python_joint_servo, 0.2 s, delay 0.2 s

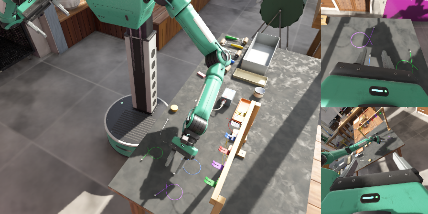R joints 60 40 -40 124 -83 66 13, 486 -38 519, 10 88 -47, 89 -29 -35, 110. L joints 6 49 -14 79 -107 32 -32, 626 516 46, 72 -21 -66, -31 -95 -3, 46. Torso joints 781. Camera 1097 653 945, -63 -26 -73, -39 92 0
right.servo_j([1.050, 0.699, -0.690, 2.156, -1.446, 1.148, 0.225])
right.gripper.move(0.110)
left.servo_j([0.097, 0.856, -0.250, 1.377, -1.875, 0.558, -0.561])
left.gripper.move(0.046)
torso.move(0.781)

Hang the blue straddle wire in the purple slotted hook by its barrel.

left.servo_j([0.087, 0.817, -0.216, 1.289, -1.707, 0.502, -0.737])
